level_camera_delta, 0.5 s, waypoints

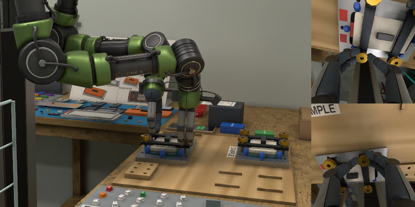R 94 352 1286, 0 100 1, -22 1 -97, 16, tips 0 -18 144, 12 13 146, -12 17 146. L 2 350 1385, 0 100 0, -12 0 -99, 16, tips 0 16 144, 12 -15 146, -12 -19 146. Base. Camera 411, 1 20 98, 100 -3 0

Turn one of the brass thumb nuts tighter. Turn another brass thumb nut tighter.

R500499501500500500486t500520491i500485494m500481492 L499501502501413500506t500503500i500497500m500498500 B500500500
